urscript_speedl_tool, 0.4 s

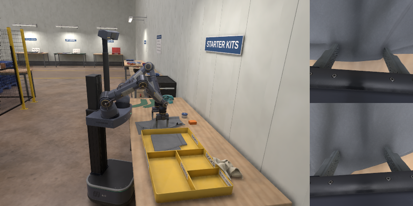R 84 744 1650, 0 100 0, 98 0 20, 89. L 43 742 1839, -1 100 0, -98 -1 -20, 89. Base. Camera 1594, 1 30 95, 100 -2 0

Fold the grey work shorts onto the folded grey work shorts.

speedl(in_tool([0.006, 0.009, 0.033, 0.00, 0.00, -0.02]), a=5) # right
rq_move(49) # right
speedl(in_tool([0.004, -0.002, 0.035, 0.00, 0.00, -0.04]), a=5) # left
rq_move(48) # left
set_base([0.000, 0.000, 0.000])
